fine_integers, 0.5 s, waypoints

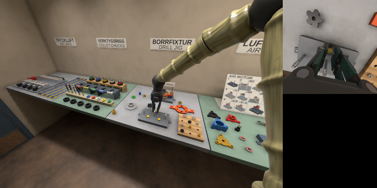R 715 -141 57, 0 0 -100, -39 -92 0, 20. Base. Head -2 31. Camera 141 -4 535, 86 -4 -51, -4 -100 0
71528,-14063,5671,30795,-6174,-54,1976,0,0,0,-421,5377

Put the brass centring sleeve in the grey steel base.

71953,-7202,11528,30801,-6173,-36,1978,3,0,0,-402,5377
